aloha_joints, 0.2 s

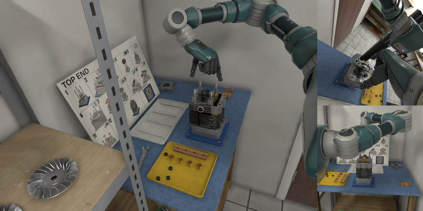R joints 114 52 -106 98 135 -115 -125, 405 -224 1055, -2 0 -100, -100 8 2, 64, tips 15 -7 124, 15 99 126, 6 43 74, -10 40 66, -22 39 60. Torso joints 652. Base. Camera 209 493 1443, 41 -72 -57, -90 -43 -10
[1.987, 0.910, -1.851, 1.708, 2.356, -2.012, -2.173, 0.66, 0.015, -0.007, 0.124, 0.015, 0.099, 0.126, 0.006, 0.043, 0.074, -0.010, 0.040, 0.066, -0.022, 0.039, 0.060, 0.652, 0.000, 0.000, 0.000]

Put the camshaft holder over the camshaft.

[1.969, 0.952, -1.849, 1.570, 2.371, -1.988, -2.109, 0.58, 0.015, -0.002, 0.124, 0.015, 0.097, 0.125, 0.006, 0.044, 0.074, -0.010, 0.040, 0.066, -0.021, 0.039, 0.060, 0.652, 0.000, 0.000, 0.000]
